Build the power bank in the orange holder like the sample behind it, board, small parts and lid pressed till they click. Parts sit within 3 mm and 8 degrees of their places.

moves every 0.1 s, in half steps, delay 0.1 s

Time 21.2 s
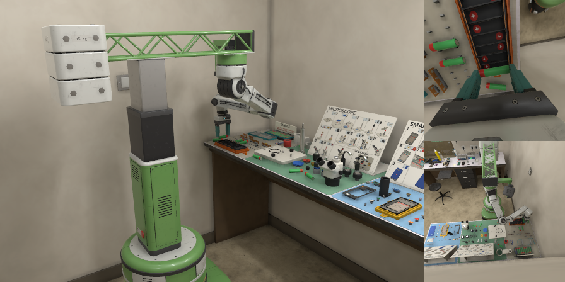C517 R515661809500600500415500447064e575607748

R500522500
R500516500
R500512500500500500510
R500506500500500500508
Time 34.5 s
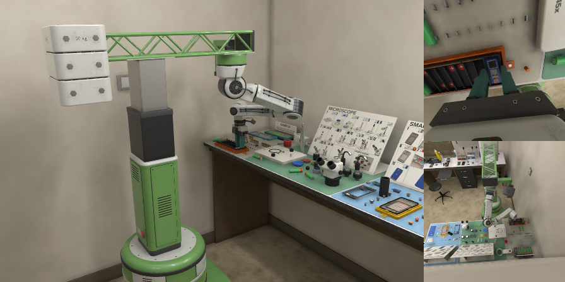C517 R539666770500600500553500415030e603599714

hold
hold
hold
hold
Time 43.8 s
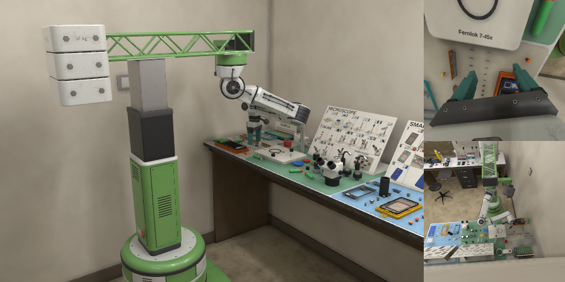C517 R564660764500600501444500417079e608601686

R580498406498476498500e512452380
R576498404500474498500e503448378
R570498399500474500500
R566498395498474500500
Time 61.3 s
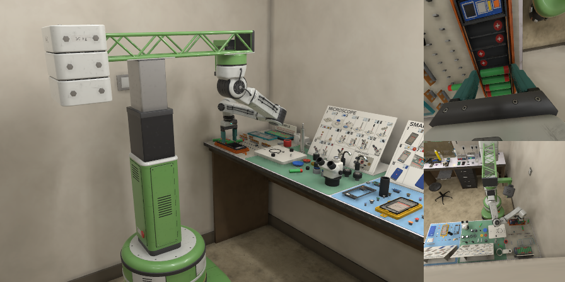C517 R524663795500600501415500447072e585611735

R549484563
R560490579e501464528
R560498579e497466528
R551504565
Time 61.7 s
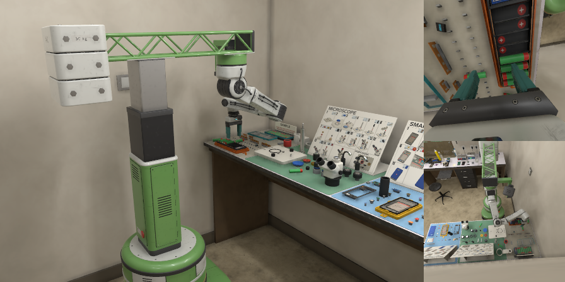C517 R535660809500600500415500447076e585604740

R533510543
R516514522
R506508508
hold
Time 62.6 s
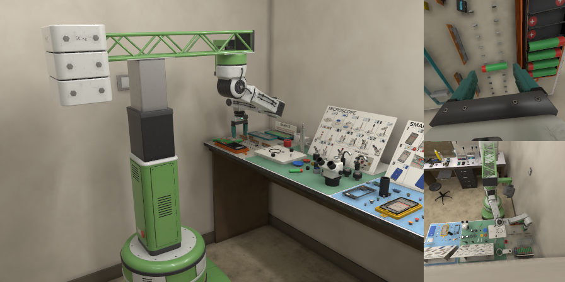C517 R542663817500600500415500447079e584604742

R500528500
R500524500
R500518500
R500512500
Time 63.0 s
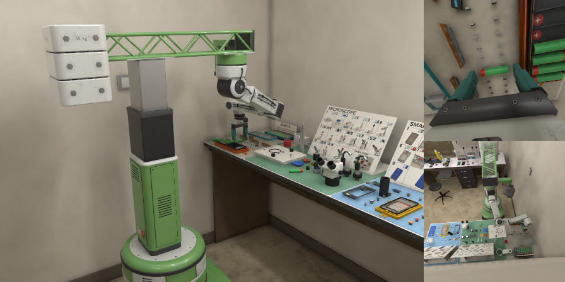C517 R542668817500600500415500447079e582606741

R500506500
hold
hold
R500498500500500500481
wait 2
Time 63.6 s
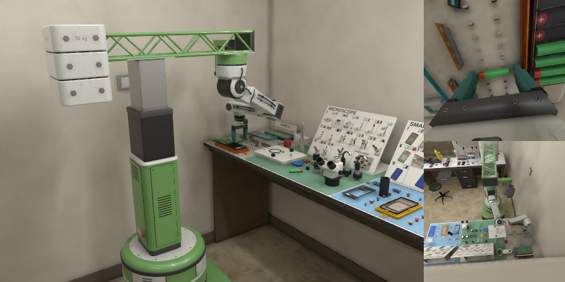C517 R542670817500600500415500447079e582607741

R500500500
hold
hold
hold
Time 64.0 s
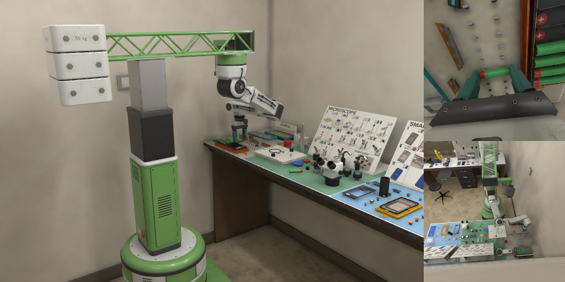C517 R542670817500600500415500447064e582607741

R500500500500500500495
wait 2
R498484498
R496468492
R487456472e518484492
R473454447
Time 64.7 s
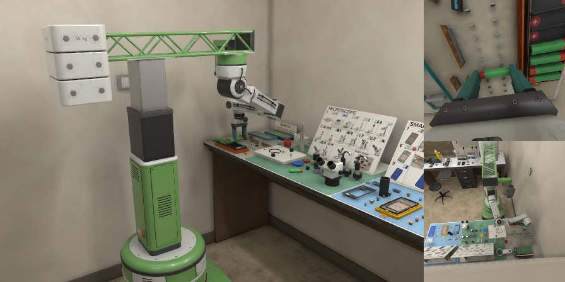C517 R540664814500600501415500447064e584605740

R460462423
R450474409
R452486411e513520468
R458496423e514502480
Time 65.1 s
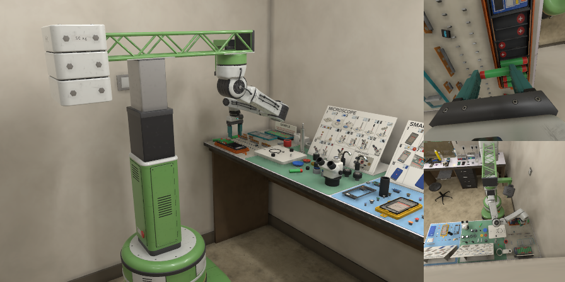C517 R531658797500600501415501447064e588608733

R473504449e514488492
R485510472e510488498
R494508488e504494498
Re502496500
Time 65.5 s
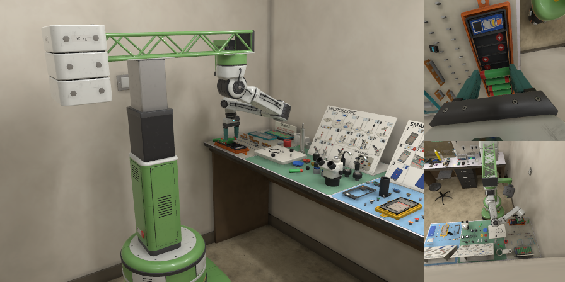C517 R527659790500600500415500447064e590606732

R500500500
hold
R500500500
R500510500
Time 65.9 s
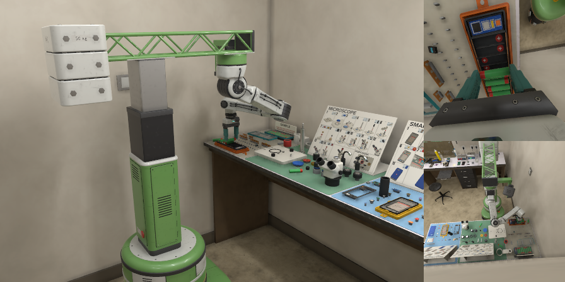C517 R527660790500600500415500447064e590606732

R500522500498500500500
R500526500
R498522500
R498516500
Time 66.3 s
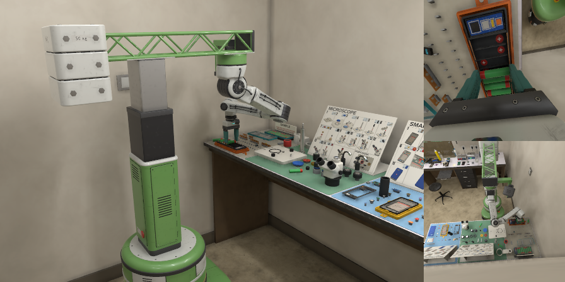C517 R527664790500600499415500447064e589608731

R500510500500500500510
R500506500500500500508
hold
hold
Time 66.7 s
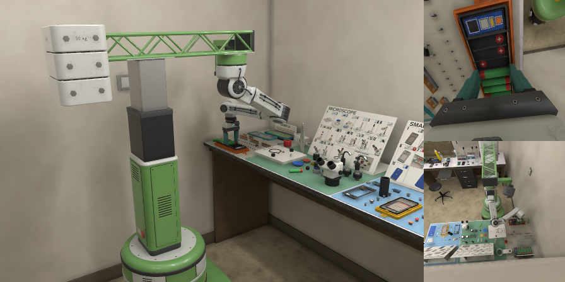C517 R527666790500600499415500447066e589609731

hold
hold
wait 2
R502486498
R506476496500502500500
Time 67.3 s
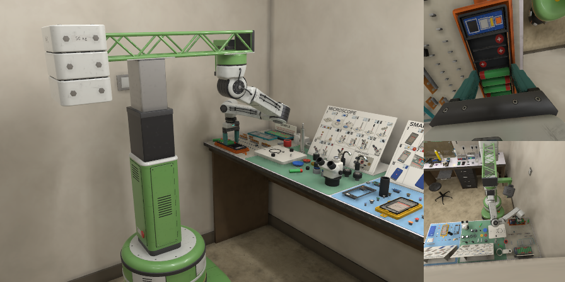C517 R527665789500600499415500447072e589609731

R522474482500506500500
R545478463500510500507
R573486444500514500500e552494419
R591492430500518500500e558492393
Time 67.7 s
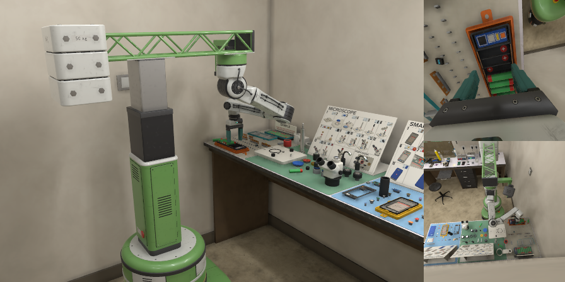C517 R536661782500600500412500453072e596607721

R598496422500520500500e553492379
R600498420500520500500e543490375
R600500422500520500500e535484373
R598498422498520500500e525482372
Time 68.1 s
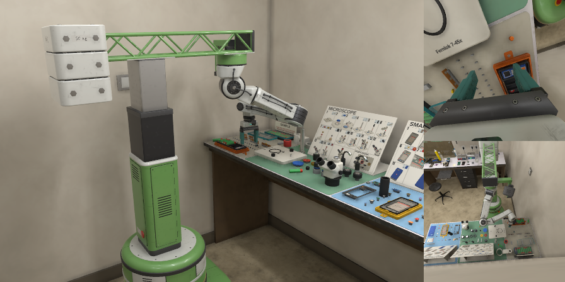C517 R557660765500600501406500467079e606605694

R596498418498518500500e513480372
R594498414498518500500e505478372
R588498410500518500500e495474372
R584498406500516500500
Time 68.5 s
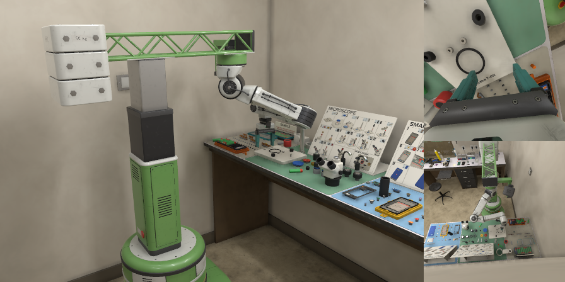C517 R577660747499600500402499480079e607600666

R576498400500514498500
R568498395498512498500
R558498389498510500500
R548498385500508500500
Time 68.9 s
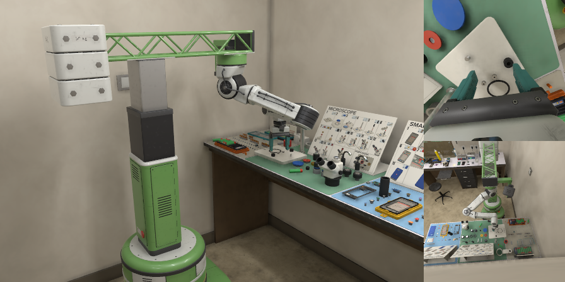C517 R592660724500600500401500489079e599594639

R536500381
R527500377500502500500e424452392
R517498374
R513498376
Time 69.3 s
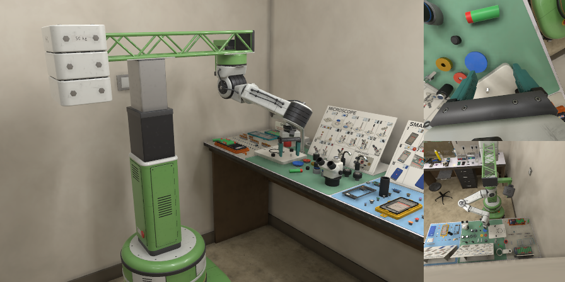C517 R598660697500600501400500491079e582584615

R512504390
R512508406
R507512436
R503514464
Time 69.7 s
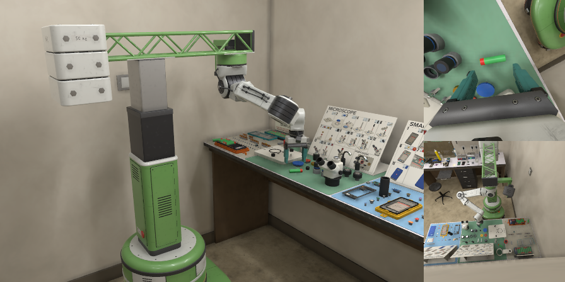C517 R600661677500600501400500491079e566578602

R502510486
hold
hold
hold
R500512502
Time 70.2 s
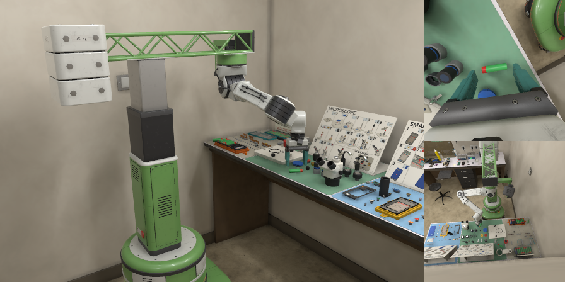C517 R600662676500600500400500491079e565578602

R500524502498502500500
R500528502
R500524502
R500518502
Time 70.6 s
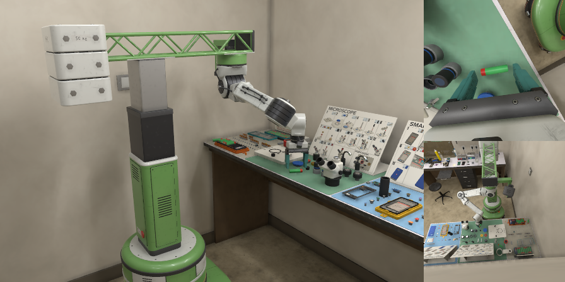C517 R600667676500600499400500492079e565582603

R498512500
R500506500
hold
hold
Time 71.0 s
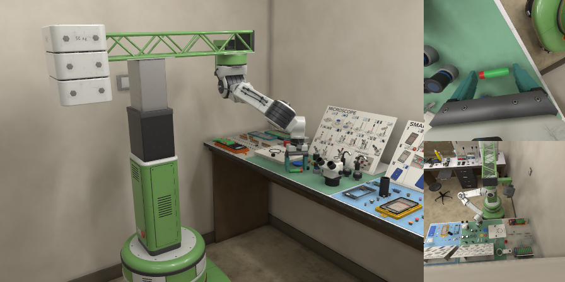C517 R600670676500600499400500492079e565583603

R500500500500500500481
hold
hold
hold
hold
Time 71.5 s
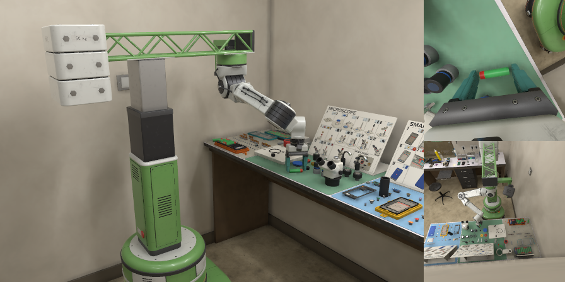C517 R600670676500600499400500492065e565583603

hold
hold
R500498500500500500495
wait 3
R500482500
R498462504
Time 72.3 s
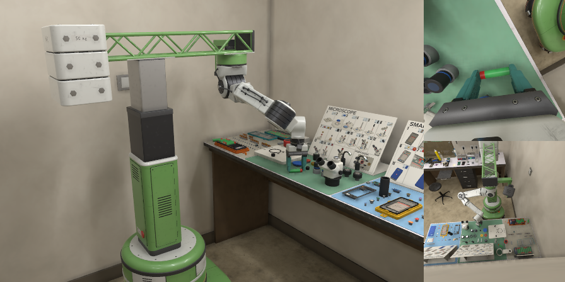C517 R600668676500600499400500492064e565582603

R498448520
R495446546
R492456580
R490472606
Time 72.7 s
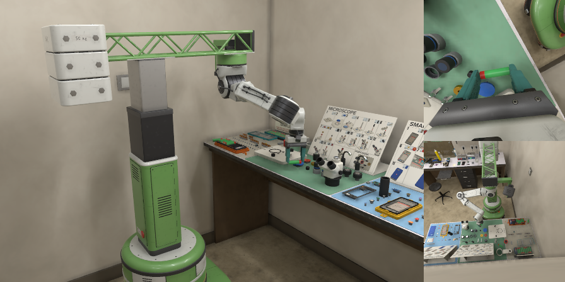C517 R600658686500600499400500492064e573579607

R488488620
R483496624
R479500624502498498500
R472500619502496498500e576530612
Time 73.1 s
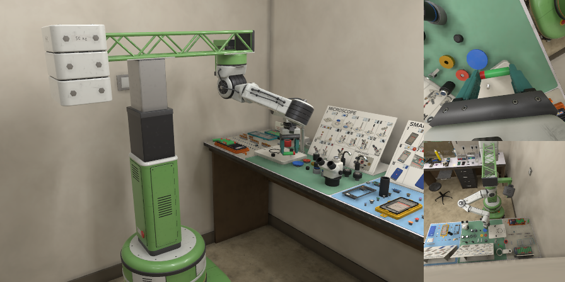C517 R596656712500600499400500492064e593587627

R458500615500492500500e568528615
R446500611500490500500e555530621
R436500605500488500500
R428498599502486500500
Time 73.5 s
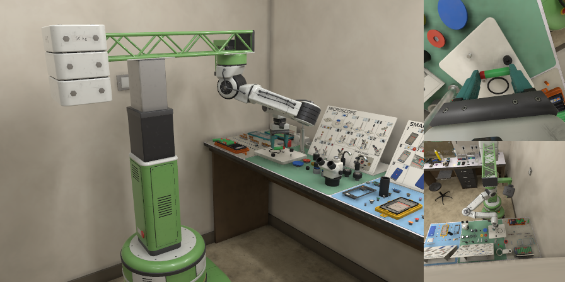C517 R586656736500600499401500485064e606593653

R418498594502484500500
R412500588500482500500
R408500584500482500500
R404498580502480500500
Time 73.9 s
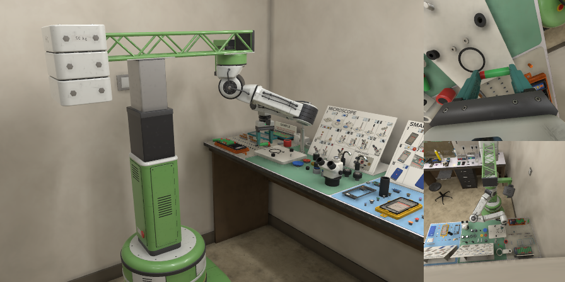C517 R567656756500600499404500472064e609600681

R402498576502480500500e485514628
R402500574500480502500e475510628
R402500574500480502500e465510625
R402500572500480500500e455510621
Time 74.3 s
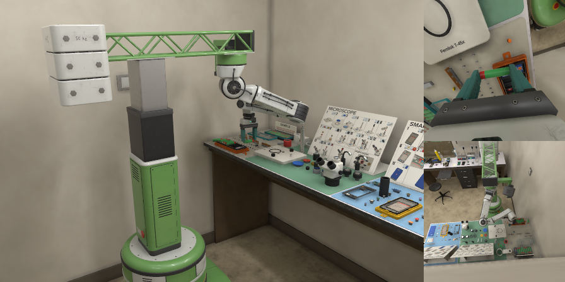C517 R546656772500600499409500458064e604602709

R413504564502482500500e454508603
R429508553502484500500e458504579
R453512535502490502500
R474512519500494500500
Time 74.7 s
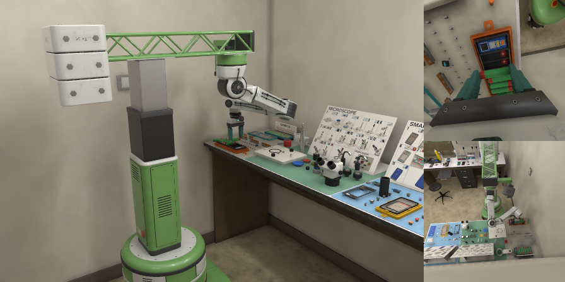C517 R531658784500600499414500448064e595604727

R490508508
hold
R500500500
hold
R500502500
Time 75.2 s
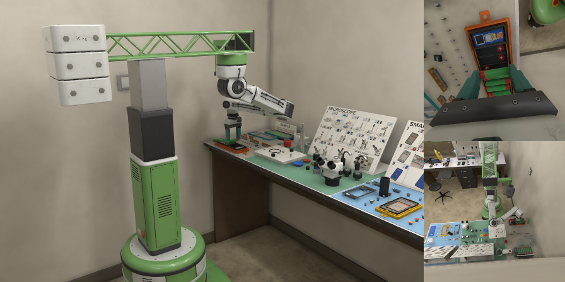C517 R530659785500600499415500447064e594604729

R500510500502500502500
R500520500
R500524500
R500522500
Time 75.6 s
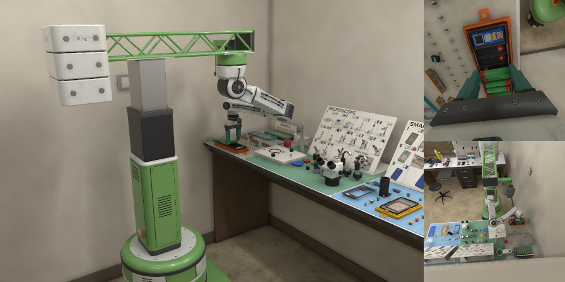C517 R530662785500600500415500447064e593606727

R500516500
R500510500500500500510
R500506500500500500508
hold
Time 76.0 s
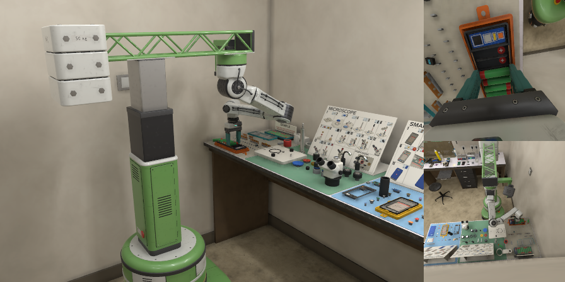C517 R530666785500600500415500447064e593608727

hold
hold
hold
hold
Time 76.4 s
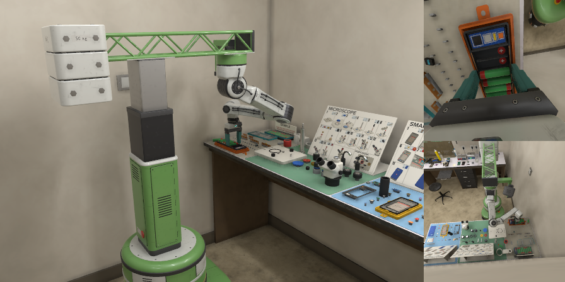C517 R530666785500600500415500447072e593608727

hold
R500486500
R506474498500498500500
R530472497500490500500
R562478493498482498500
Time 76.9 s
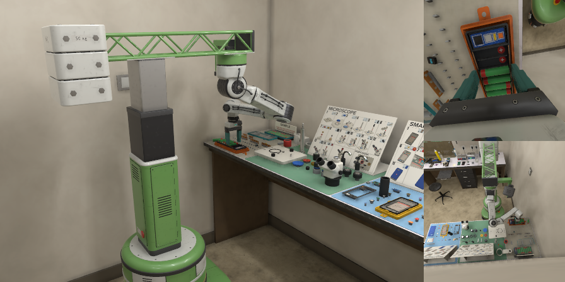C517 R531663785500600500416500446072e595605726

R594482490496476498500
R616486486496468498500e553450439
R628492485498464498500e551446433
R630494485498464496500
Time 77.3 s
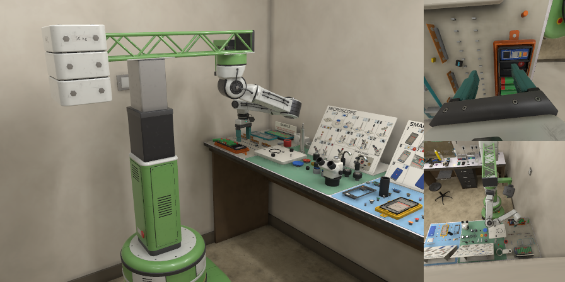C517 R552659782501600498429500430072e605595714

R628492485498466496500
R628492487498466496500
R628492487498464496500
R628494485498464496500e519458454
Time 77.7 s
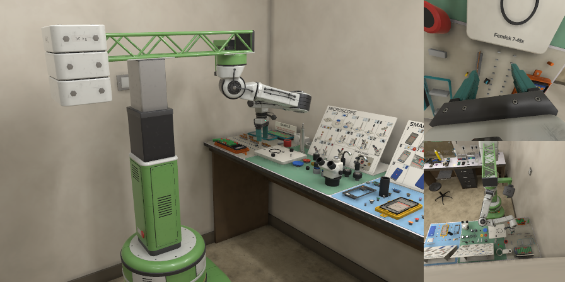C517 R580658779504600497449500414072e611587701

R628492485498464496500e517456458
R628492485498464496500
R626494487498464496500
R624498487500464496500
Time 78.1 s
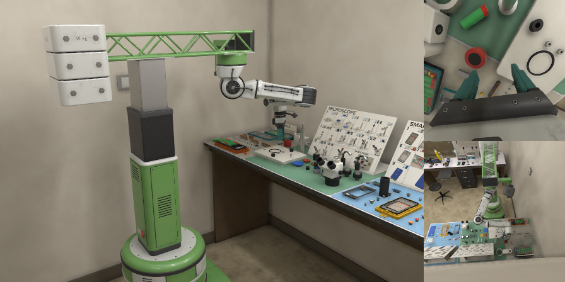C517 R608657775507600497473499404072e614579693

R610508488500468496500
R590518490500474496500
R554524493500484498500e500502500
R526524497500492498500
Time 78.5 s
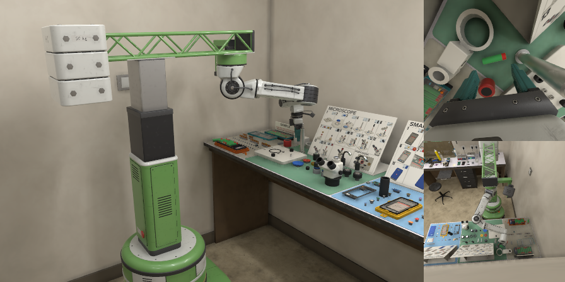C517 R629659773510600499494500400072e614579691

R508514500
hold
hold
hold
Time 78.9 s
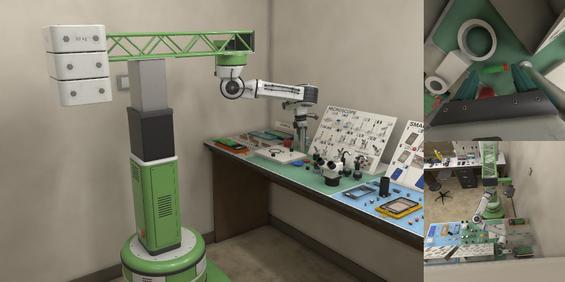C517 R631662773510599499497500400072e614579691

R500500498500500500507
hold
hold
hold
hold
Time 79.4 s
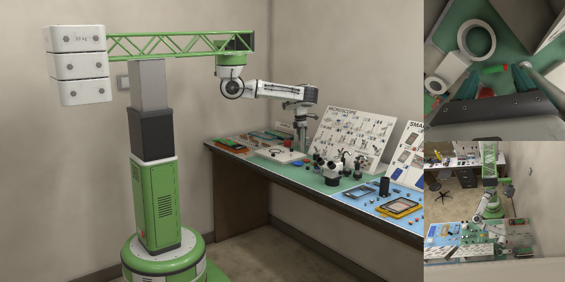C517 R631662772510599499497500400079e614580691

hold
R498506500
R498520500
R498528500
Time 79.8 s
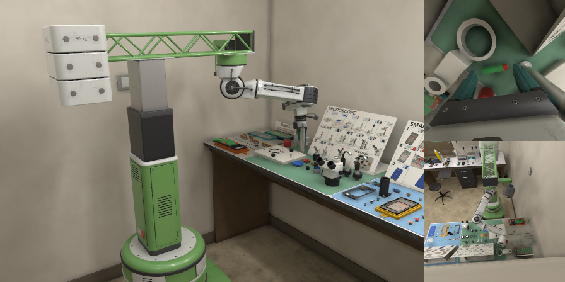C517 R631664772510599499497499400079e614581691

R498528500
R498524500502500500500
R500516500
R502508500
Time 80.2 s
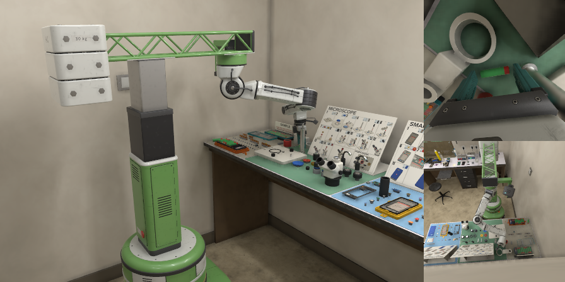C517 R631669772510599500497500400079e613584691

R500504500
hold
hold
R500498500500500500481
hold
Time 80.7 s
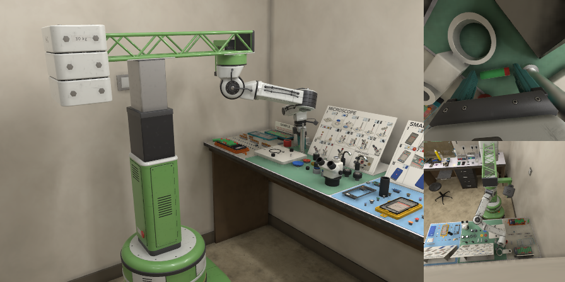C517 R631670772510599500497500400079e613585692

hold
R498500500
hold
hold
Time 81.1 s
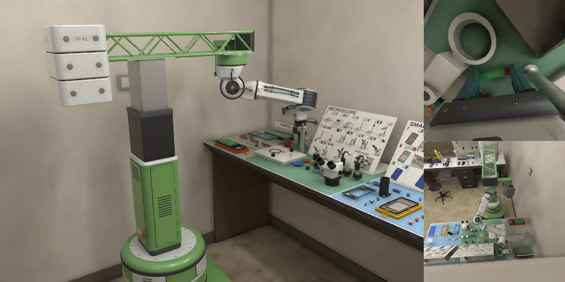C517 R631669773510599500497500400064e613585692

hold
R500500500500500500495
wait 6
R500482500
R500462500
R498440500500502500500e508460494
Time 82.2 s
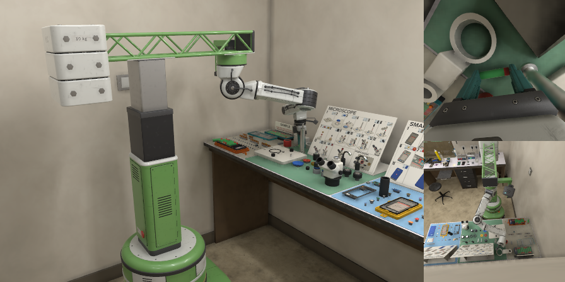C517 R631666773510599500497500400064e614583691

R490426500500504500500
R464432501500510502500
R436450505500518502500
R408474506500526502500
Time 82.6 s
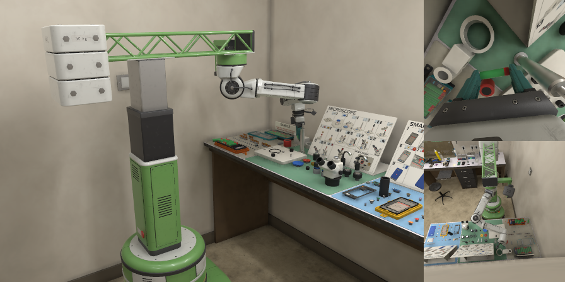C517 R624653773510600499489501401064e615575689

R388492508500532504500e498508516
R378504507500534506500e496516524
R376506509500534506500
R378508507500536504500
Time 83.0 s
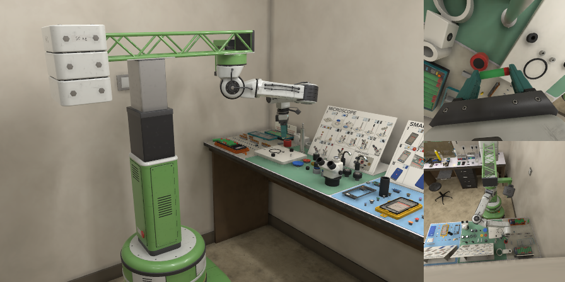C517 R599652775507600498465500406064e614579694

R376508507502536504500
R378508507502534504500
R378506509502534504500e481534552
R378506509502536504500e477534558
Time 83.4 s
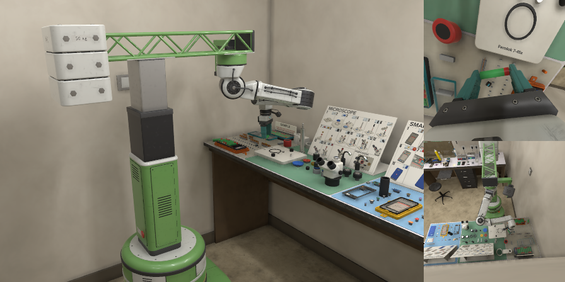C517 R572654777504600498442500418064e611587703

R378508507502536504500e473540557
R378508507502536502500e467544561
R382508508502534502500e461544563
R396512506502530502500e461542555
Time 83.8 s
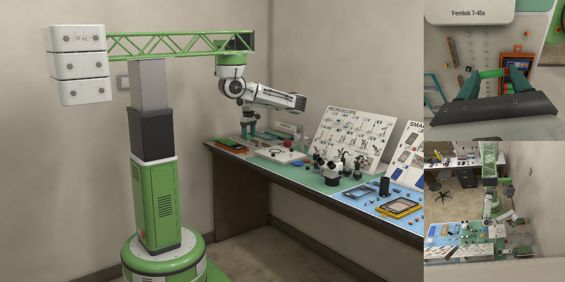C517 R546656779501600499423500436064e604595717

R416514504502524502500e463538545
R444516505502516502500e473528527
R468516503502508502500
hold
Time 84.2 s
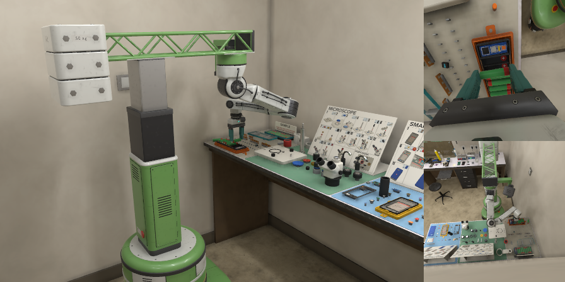C517 R533659780500600500415500447064e598602724

R496502500500502500500
hold
hold
R502510500
